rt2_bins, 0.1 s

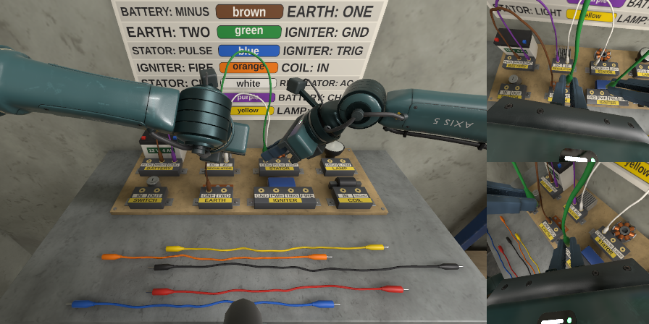R 514 -57 163, 34 60 -72, 88 -48 1, 10. L 508 48 191, 71 0 -70, -11 -99 -12, 10. Base. Head 0 40. Camera 114 0 474, 76 0 -64, 0 -100 0

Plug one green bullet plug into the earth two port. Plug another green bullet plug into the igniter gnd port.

0 128 129 116 132 125 127 255 128 128 111 123 125 133 255 128 128 128 128 128
